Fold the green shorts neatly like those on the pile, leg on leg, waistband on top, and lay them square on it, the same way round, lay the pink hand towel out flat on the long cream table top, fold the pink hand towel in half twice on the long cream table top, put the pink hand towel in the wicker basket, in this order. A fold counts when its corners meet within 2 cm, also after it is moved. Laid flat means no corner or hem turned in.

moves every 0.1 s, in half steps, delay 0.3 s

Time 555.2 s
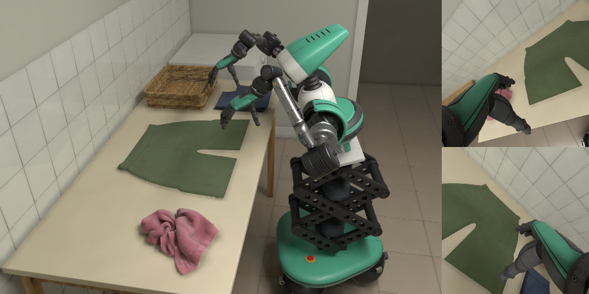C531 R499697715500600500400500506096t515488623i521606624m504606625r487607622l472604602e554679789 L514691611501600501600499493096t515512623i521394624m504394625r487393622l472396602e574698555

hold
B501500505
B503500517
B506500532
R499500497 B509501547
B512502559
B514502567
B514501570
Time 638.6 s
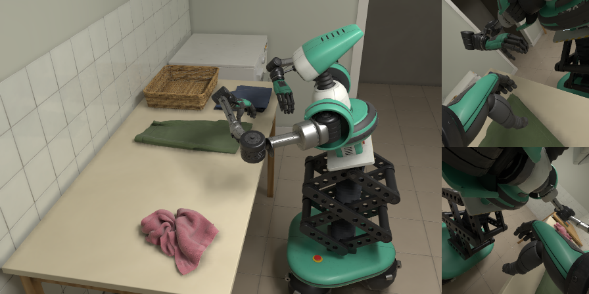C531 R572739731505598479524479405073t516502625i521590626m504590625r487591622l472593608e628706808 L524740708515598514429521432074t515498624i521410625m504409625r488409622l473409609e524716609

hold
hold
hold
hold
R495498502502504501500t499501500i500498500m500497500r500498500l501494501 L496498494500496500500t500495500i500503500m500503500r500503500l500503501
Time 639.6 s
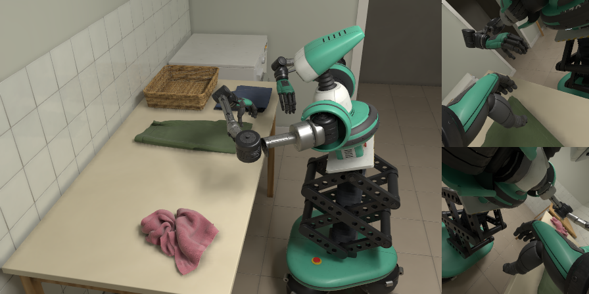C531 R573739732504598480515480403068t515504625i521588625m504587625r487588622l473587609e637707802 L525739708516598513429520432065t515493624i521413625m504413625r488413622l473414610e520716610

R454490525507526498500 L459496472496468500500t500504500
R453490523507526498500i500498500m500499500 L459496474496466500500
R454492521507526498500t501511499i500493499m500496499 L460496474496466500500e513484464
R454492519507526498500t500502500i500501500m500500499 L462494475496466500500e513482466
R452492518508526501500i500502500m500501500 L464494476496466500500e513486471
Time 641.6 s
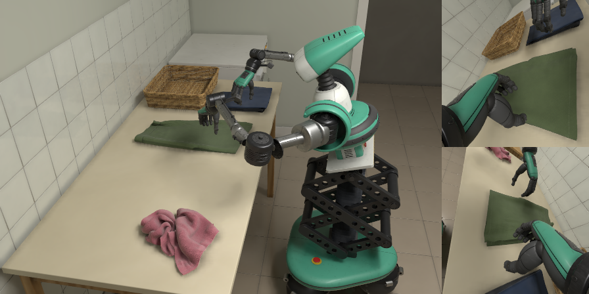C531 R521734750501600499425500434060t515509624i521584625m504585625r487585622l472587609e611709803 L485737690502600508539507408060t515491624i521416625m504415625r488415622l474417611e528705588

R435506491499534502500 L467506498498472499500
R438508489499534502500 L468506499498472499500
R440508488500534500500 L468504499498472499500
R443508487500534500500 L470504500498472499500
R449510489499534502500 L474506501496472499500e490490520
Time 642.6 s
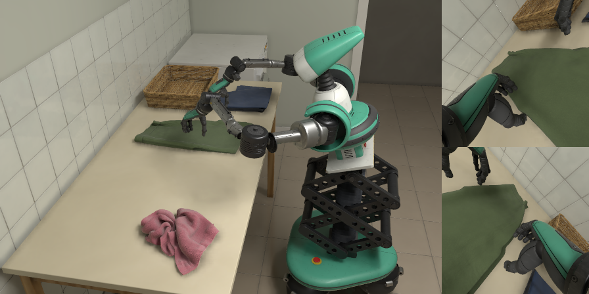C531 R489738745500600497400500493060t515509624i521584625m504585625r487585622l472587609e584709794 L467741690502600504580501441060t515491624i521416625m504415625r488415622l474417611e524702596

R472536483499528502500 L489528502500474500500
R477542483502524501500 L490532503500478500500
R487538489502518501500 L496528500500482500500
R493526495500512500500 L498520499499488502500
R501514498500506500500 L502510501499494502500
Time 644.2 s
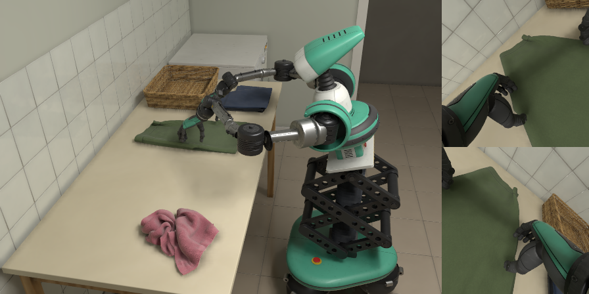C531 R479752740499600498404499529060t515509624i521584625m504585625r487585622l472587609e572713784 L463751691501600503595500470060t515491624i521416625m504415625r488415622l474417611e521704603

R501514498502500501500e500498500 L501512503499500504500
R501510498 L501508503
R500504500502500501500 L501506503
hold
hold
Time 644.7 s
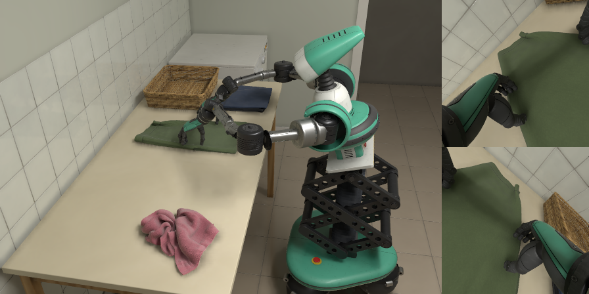C531 R479756740498600500405498530060t515509624i521584625m504585625r487585622l472587609e572714784 L463756691499600501595502470060t515491624i521416625m504415625r488415622l474417611e521704604

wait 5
R502502501 L499500502
R502504501 L499504502
R500506500 L502506501
R500508500 L502508501
R501508498 L500508500
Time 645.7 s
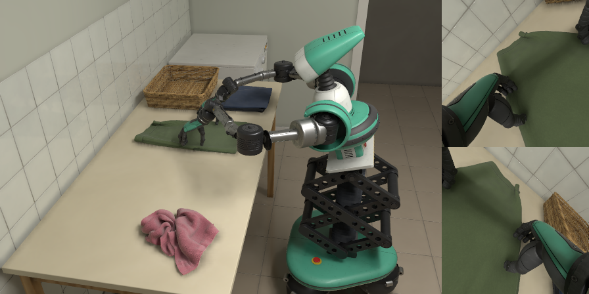C531 R479756740498600501405498530060t515509624i521584625m504585625r487585622l472587609e572714784 L463756692498600501595502470060t515491624i521416625m504415625r488415622l474417611e521705604

R500508500 L500508500
R500510500 L500506500
L500506500
L500506500
L500506500t500500501
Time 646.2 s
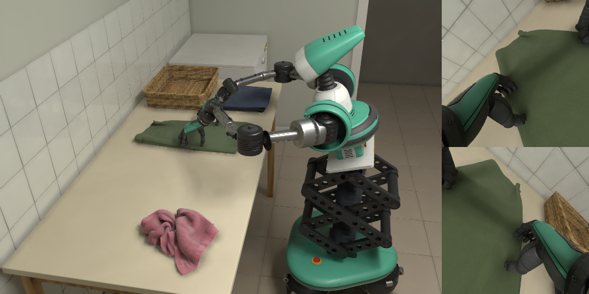C531 R478758740498600500405498530060t515509624i521584625m504585625r487585622l472587609e572714784 L463758692498600501595502470060t515491624i521416625m504415625r488415622l474417611e521706604

Lm500501500
L500508500
Lt500501500
hold
hold
Lm499501500
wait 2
Rt500505500i500495500m500495500r500495500l500495500 Lt500496500i500505500m500505500r500505500l499498499
Ll499498499
Ri500495500m500495500r500495500l500496500 Lt500495500i500505500m501505500r500505500l499497498
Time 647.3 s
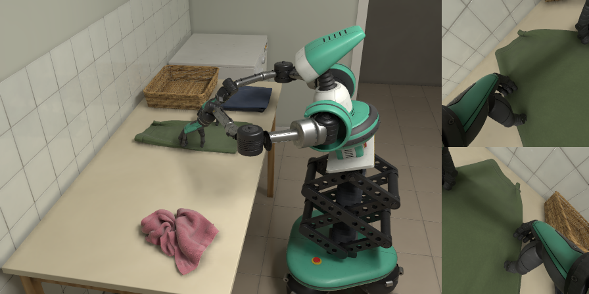C531 R479758740498600500405498530060t515509624i521584625m504585625r487585622l472587609e572714784 L463758692498600501595502470060t515491625i521416625m503415625r488415622l474417611e521706604

Rt500505500i500495500m500495500r500495500l500496500 Li500505500m501505500r500505500
Ri500495500m500495500r500495500l500496500 L498510499t500495500i500505500m500505500r500505500l499496498
R499510502t501501500i500495500m500495500r500495500l500496500 Li500505500m500505500r500505500
Ri500495500m500495500r500494500l500496500 Lt500495500i500505500m500505500r500505500l499492498
Ri500495500m500495500r500494500l500495500 Li500505500m500505500r500505500
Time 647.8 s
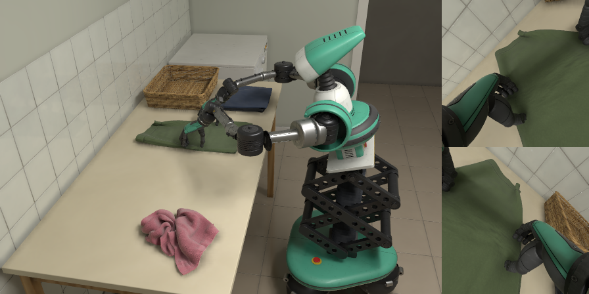C531 R479758740498600500405498530053t514511624i521579625m504578625r487578622l472580609e572714784 L463758692498600501595502470052t515489624i521422625m504421625r488422622l473418611e521706604

Ri500495500m500495500r500494500 Lt501495500i500505500m500505500r500505500
Ri500494500m500495500r500494500l500495500 Lt501494500i500505500m500506500r500505500
Ri500494500m500495500r500494500l500495500 Li500506500m500506500r500505500
R500512500i500494500m500495500r500494500l500495500 L499508497t500494500i500506500m500506500r500505500
Ri500494500m500495500r500494500l500495500 Lt500494500i500506500m500506500r500505500
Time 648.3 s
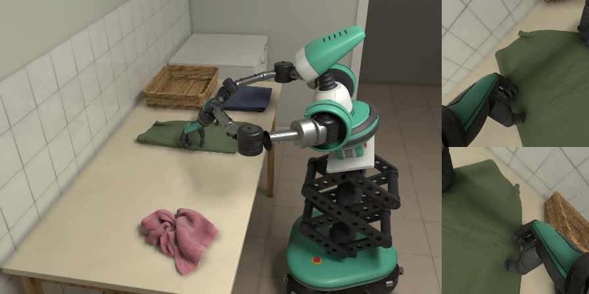C531 R479758740498600500405498530046t515510624i521572626m504571625r487568622l472573609e572714784 L463758692498600501595502470044t515488625i521429626m504428626r488430622l472410609e521706604

R500510500i500493500m500495500r500494500l500495500 L498510499t500494500i500506500m500506500r500505500
Ri500493499m500495500r500494500l500495500 Lt500494500i500507500m500506500r500505500
Ri500492499m500495500r500494500l500494500 Lt500494500i500507500m500506500r500505500
Rt500501500i500493499m500495500r500494500l500494500 Lt500493499i500508499m500506499r500505500
Ri500494500m500495500r500494499l500494500 Lt500493499i500508499m500507499r500505500
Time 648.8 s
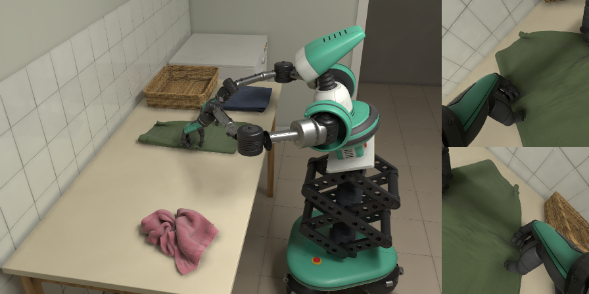C531 R479758740498600500405498530040t515510624i521565626m504564625r487560622l472565609e572715784 L463758692498600501595502470035t515485625i521436626m504435626r488437622l472410609e521706604

Ri500495500m500495500r500494499l501494500 Lt500493499i500508499m500506499r500505500
Ri500494500m500495500r500494500l501494500 L501508498t500494500i500507499m500505500r500505500
Ri500494500m500494500l500494500 Lt500494500i500508499m500505500r500505500
Ri500494499m500494499l500494500 L499510497t500494500i500502499m500505500r500505500
Ri500493498m500494499 Lt500498500i500501499m500506500r500505500
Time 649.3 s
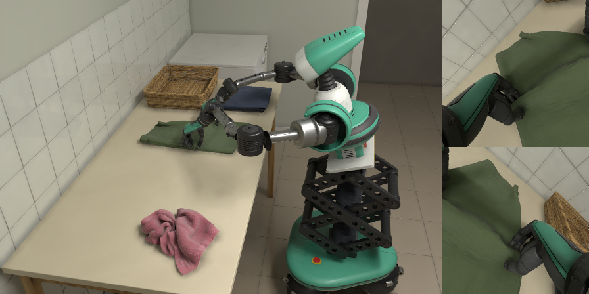C531 R479758740498600500405498530032t515510624i521557626m504557626r487550621l472556610e572715784 L463758692498600501595502470021t515480624i521444626m504444625r488444622l472410609e521706604

Ri500494498m500494499 Li500500499m500506500r500505500
Ri500496499m500495500 Lt500495499i500502499m500501499
R500512500t501518499i499498499m500499499 Lt501479495i499511496m501504497
Rt502534494i498490496m501495497 Lt503463488i498518492m501507495l500501500
R500510500t504548485i498482491m501491494 Lt505455481i497522488m501510494l500502501
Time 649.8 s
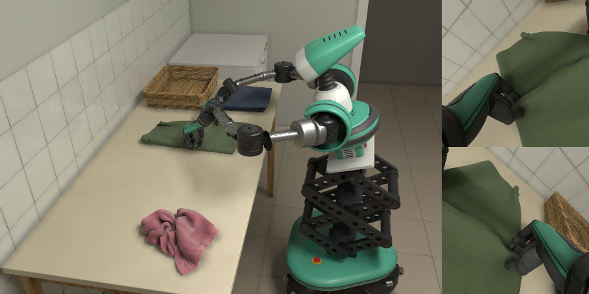C531 R479758740498600500405498530024t515510624i521548624m504549625r487547622l472549610e572715784 L463758692498600501595502470015t515480625i521450626m504450626r488451622l472410609e521706604

Rt505543483i498479489m501488494 Lm501510495l500502501
Rt505540483i498478488 Li497522488m501511495l500502501
Lt505460482m500512494r500502499l500501500
Rt505541482m501488494
R499512502t505542482 Lt505460481m499513493
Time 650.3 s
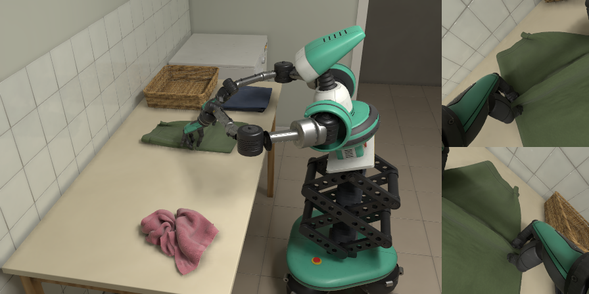C531 R479758740498600500405497530006t515526623i520547624m504547624r487547622l472549610e572715784 L463758692498600501595502470005t515472623i521452625m506451625r487451623l472411609e521706604

Rt505542481
Rt505542481 L498510499t505459481
R499512502t505542481 Lm502514493
Lt506459481
hold
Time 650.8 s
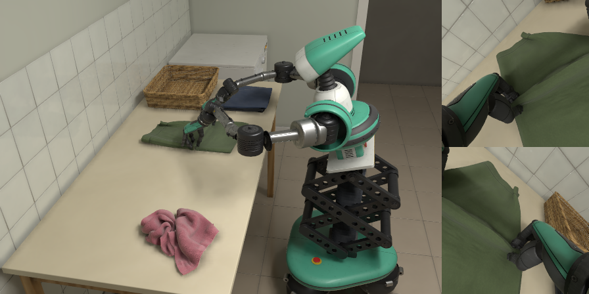C531 R479758740497600500405497530005t516527624i521547625m504547625r487547622l472549610e572715784 L463758692498600501595502470005t514471624i521452625m503451625r487451623l472415610e521706604

R499510502
hold
hold
hold
R499512502
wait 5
R499510502
hold
hold
hold
R499512502
L500510500
hold
hold
R499506502 L498504499
R499502502 L498500499
R497494501 L498492499
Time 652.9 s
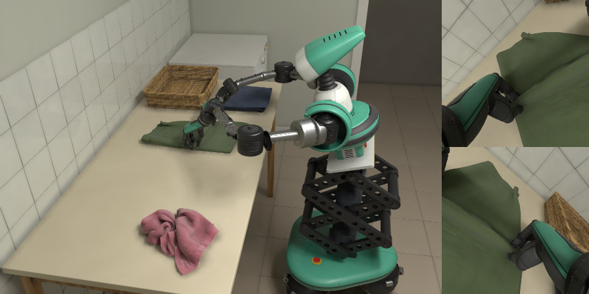C531 R479758740497600501405497530005t516527624i521547625m504547625r487547622l472549610e572715784 L463758692498600501595502470005t515471624i521452625m505451626r487451623l472415610e521706604

R499486502 L500484500
R500478500t505542481 L500476500
R500472500 L500470500
R500468500 L500468500l501497499
R500468500 L500468500
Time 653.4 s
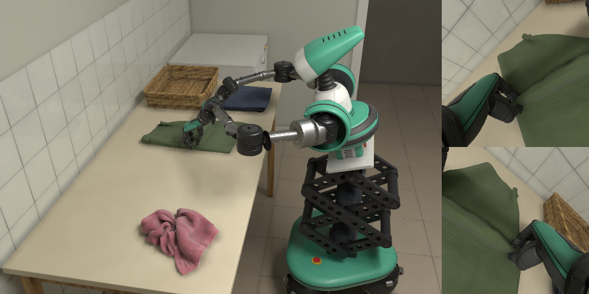C531 R478755740498600501405498530005t516528624i521547625m504548626r487547622l472549610e572714784 L463756692498600501595502470005t515471624i521452625m505451626r487451623l472415610e521705604

R500470500t505542480 L500468500
R500470500 L500468500
R500468500 L502468501
R500468500 L502468501
R500470500 L501468498
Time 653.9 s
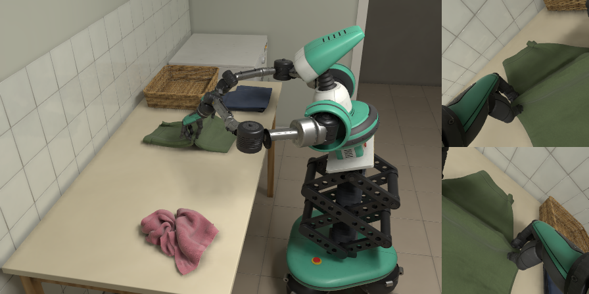C531 R478747740498600500405498530005t516528624i521548625m504548626r487547622l472549610e572711784 L463747692498600501595502470005t515471624i521452625m505451626r487451623l472414610e521703604

R500470500 L500468500e501482503
R502472501e500482500 L500472500
R502478501 L500478500
R500484500 L501482498
R500488500 L501488498
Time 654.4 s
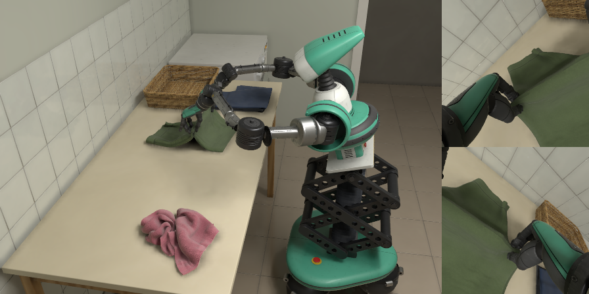C531 R478739740498600500405498530005t516528624i521548625m504548626r487547622l472549610e571708783 L463739692498600501595502470005t515471624i521452625m505451626r487451623l472414610e521699605

hold
hold
hold
hold
hold
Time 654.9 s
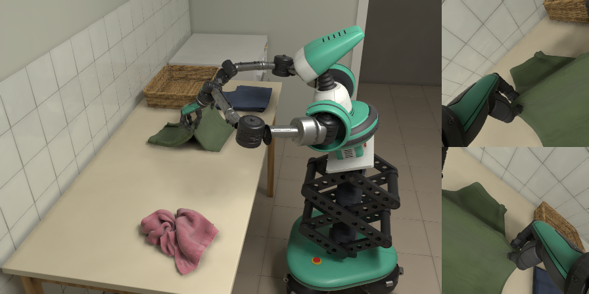C531 R478736740498600500405498530005t516528624i521548625m504548626r487547622l472549610e571706783 L463736692498600501595502470005t515471624i521452625m505451626r487451623l472413610e521697605

R502500501
L502498501
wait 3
R502494501 L500492500
R502486501 L500486500
R501476498 L501478498
R501470498 L501472498
R500464500 L501462498
R500458500 L502458501
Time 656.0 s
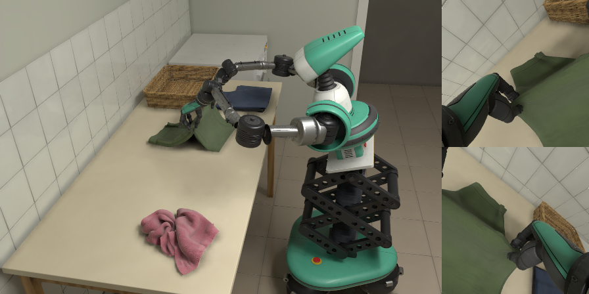C531 R478735741498600500405498530005t516528624i521548625m504548626r487547622l472549610e571705783 L463734692498600501595502470005t515471624i521451625m505451626r487451623l472413610e521697605

R502454501 L502456501
R502454501 L502456501
R500454500 L501454498e504474508
R500454500 L501456498
R503454499e498474493 L501454498
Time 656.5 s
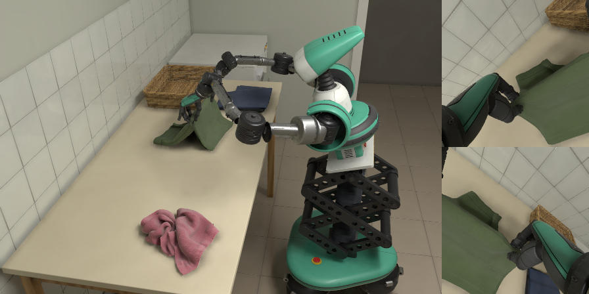C531 R478725740498600500405498530005t516528624i521548625m504548626r487547622l472549610e570702781 L463725692498600501595502470005t515471624i521451625m505451626r487451623l472413610e522694607

R503456499 L500454500
R502456501 L502454501
R500454500 L502456501
R500454500 L501456498
R500454500 L501456498
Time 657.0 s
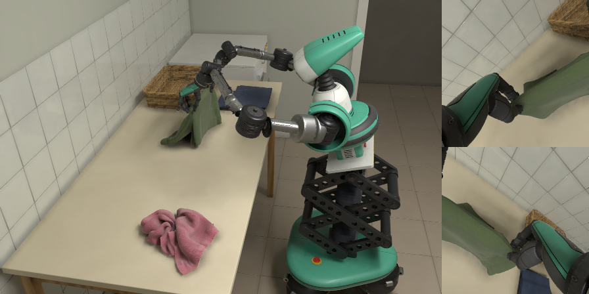C531 R479713740498600500405498530005t516528624i521548625m504548626r487547622l472549610e569696779 L463713692498600501595502470005t515471624i521451625m505451626r487451623l472413610e522688609

R502456501 L501454498
R502454501 L502454501
R502454501 L502456501
R502456501 L501456498
R501462498 L501460498e506480513
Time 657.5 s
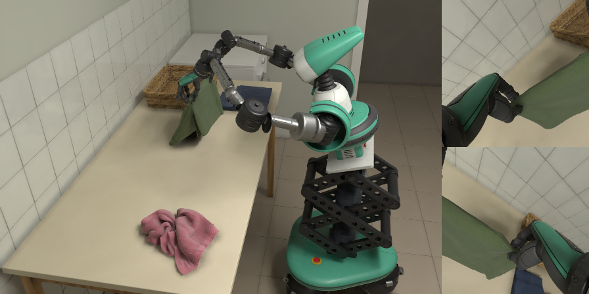C531 R478701740498600500405498530005t516528624i521548625m504548626r487547622l472549610e567690776 L463701692498600501595502470005t515471624i521451625m505451626r487451623l472413610e523684612

R500466500 L502468501e507482509
R502474501 L503476499e505482508
R502484501 L501484498e502492507
R500490500 L500490500e500496504
hold
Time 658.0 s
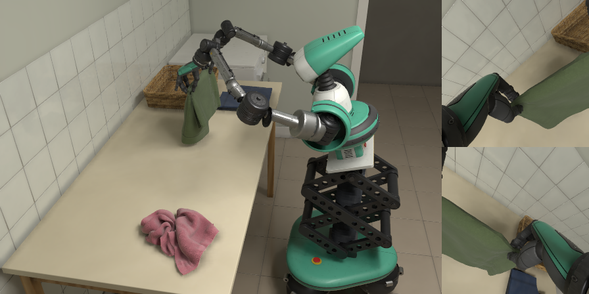C531 R478690740498600500405498530005t516528624i521548625m504548626r487547622l472549610e566685772 L463691692498600501595502470005t515471624i521451625m505451626r487451623l472413610e525679616

hold
hold
hold
hold
hold
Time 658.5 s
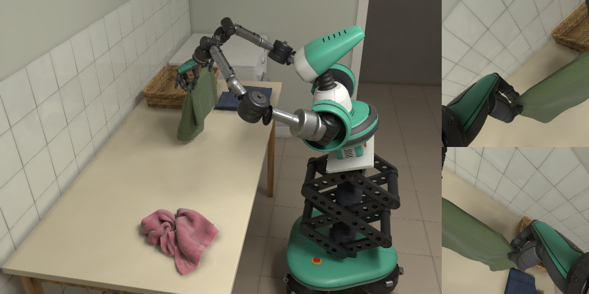C531 R478688740498600500405498530005t516528624i521548625m504548626r487547622l472549610e566684771 L463689692498600501595502470005t515471624i521451625m505451626r487451623l472413610e525678616

hold
hold
hold
hold
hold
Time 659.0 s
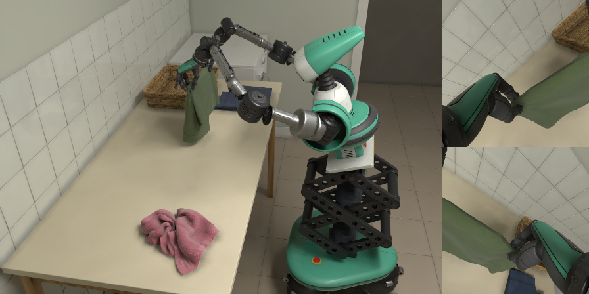C531 R478688740498600500405498530005t516528624i521548625m504548626r487547622l472549610e566684771 L463689692498600501595502470005t515471624i521451625m505451626r487451623l472413610e525678616

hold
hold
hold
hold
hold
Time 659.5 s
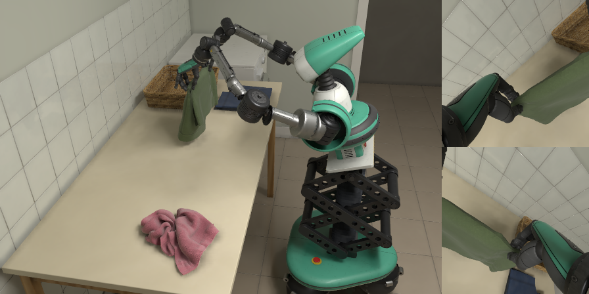C531 R478688740498600500405498530005t516528624i521548625m504548626r487547622l472549610e566684771 L463689692498600501595502470005t515471624i521451625m505451626r487451623l472413610e525678616

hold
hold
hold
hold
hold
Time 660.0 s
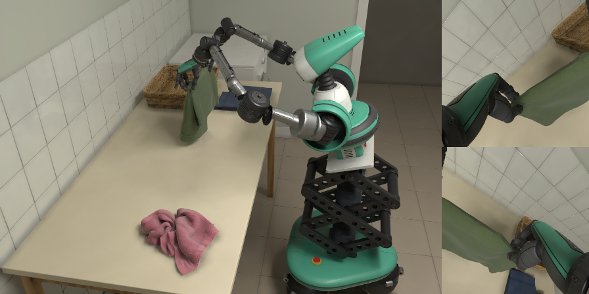C531 R478688740498600500405498530005t516528624i521548625m504548626r487547622l472549610e566684771 L463689692498600501595502470005t515471624i521451625m505451626r487451623l472413610e525678616

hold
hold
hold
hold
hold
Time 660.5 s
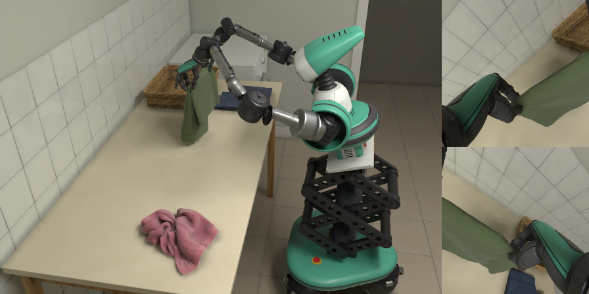C531 R478688740498600500405498530005t516528624i521548625m504548626r487547622l472549610e566684771 L463689692498600501595502470005t515471624i521451625m505451626r487451623l472413610e525678616

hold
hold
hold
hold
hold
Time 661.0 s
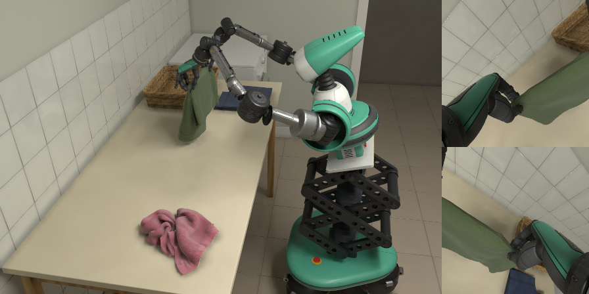C531 R478688740498600500405498530005t516528624i521548625m504548626r487547622l472549610e566684771 L463689692498600501595502470005t515471624i521451625m505451626r487451623l472413610e525678616

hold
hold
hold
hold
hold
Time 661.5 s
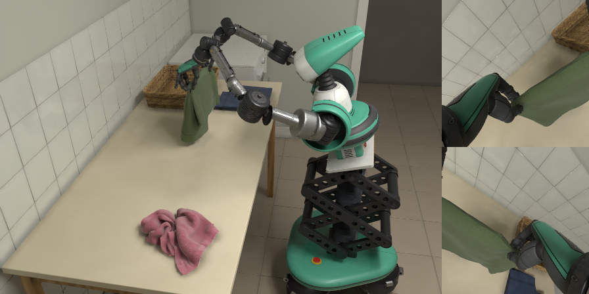C531 R478688740498600500405498530005t516528624i521548625m504548626r487547622l472549610e566684771 L463689692498600501595502470005t515471624i521451625m505451626r487451623l472413610e525678616

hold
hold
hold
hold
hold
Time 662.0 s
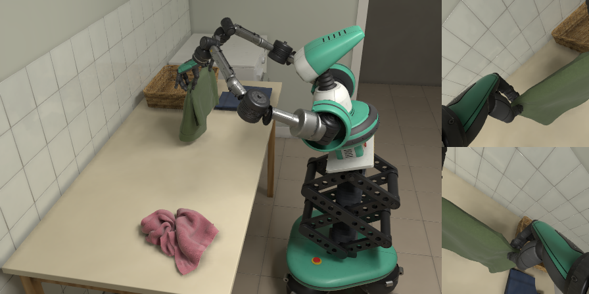C531 R478688740498600500405498530005t516528624i521548625m504548626r487547622l472549610e566684771 L463689692498600501595502470005t515471624i521451625m505451626r487451623l472413610e525678616

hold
B500498500
B499494501
B497488502
L503496503 B494481502
